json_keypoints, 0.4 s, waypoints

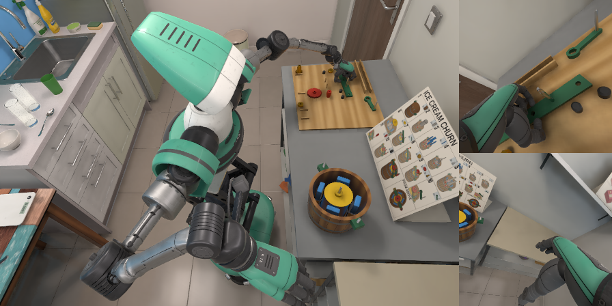R 348 -414 430, 0 0 -100, 100 -1 0, 96, tips 15 -12 123, 21 106 124, 4 106 125, -13 107 122, -28 104 102. L 460 721 7, 0 0 -100, -95 -32 -1, 15, tips 17 -25 107, 18 -67 108, 6 -44 64, -10 -41 57, -21 -41 52. Base. Camera 368 -540 1004, -29 53 -80, 94 32 -13
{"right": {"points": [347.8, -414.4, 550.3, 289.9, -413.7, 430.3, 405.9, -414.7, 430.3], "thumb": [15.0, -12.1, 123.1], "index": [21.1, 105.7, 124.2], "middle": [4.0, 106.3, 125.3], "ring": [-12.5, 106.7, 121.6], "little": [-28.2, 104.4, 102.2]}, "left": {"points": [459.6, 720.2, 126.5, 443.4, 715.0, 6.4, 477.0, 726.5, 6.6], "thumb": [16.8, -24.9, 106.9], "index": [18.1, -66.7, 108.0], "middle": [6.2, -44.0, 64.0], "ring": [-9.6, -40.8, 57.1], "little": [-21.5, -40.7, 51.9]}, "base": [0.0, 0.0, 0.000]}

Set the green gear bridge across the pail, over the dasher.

{"right": {"points": [347.8, -414.2, 550.4, 289.9, -413.6, 430.4, 405.9, -414.6, 430.5], "thumb": [14.9, -12.0, 123.1]}, "left": {"points": [460.5, 687.6, 173.1, 450.8, 684.7, 53.1, 470.4, 691.7, 53.2], "thumb": [16.8, -32.0, 104.1], "index": [18.6, -57.5, 104.8], "middle": [6.2, -45.0, 62.5], "ring": [-10.4, -42.6, 55.8], "little": [-21.2, -40.8, 51.3]}, "base": [0.1, -0.1, 0.000]}
